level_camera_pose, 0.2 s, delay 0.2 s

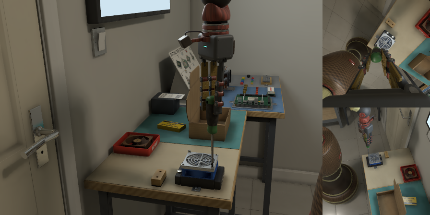R 128 257 820, -1 100 1, -35 -1 94, 31. Camera 506, -1 30 95, 100 3 0
R532564455499600501465499594031

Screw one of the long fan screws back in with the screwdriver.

R532562455499600500434499575019
